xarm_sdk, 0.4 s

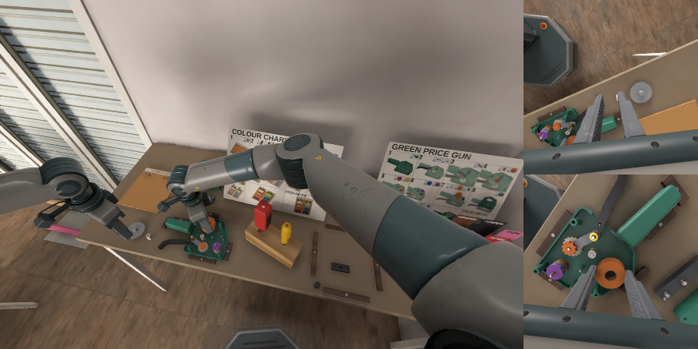R 535 176 38, 3 -8 -100, 95 32 0, 51. L 455 400 150, 0 0 -100, 52 85 0, 26. Base. Camera 134 -1 763, 65 -4 -76, -6 -100 0
right.set_servo_cartesian([535.4, 175.7, 37.6, 179.9, 4.7, 108.6])
right.set_gripper_position(339)
left.set_servo_cartesian([455.4, 399.5, 150.2, 180.0, 0.0, 148.7])
left.set_gripper_position(172)
base.move(0.0, 0.0, 0.0)

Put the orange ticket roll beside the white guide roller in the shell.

right.set_servo_cartesian([535.5, 175.0, 30.1, 179.9, 4.7, 108.6])
right.set_gripper_position(276)
base.move(0.0, -0.1, 0.0)
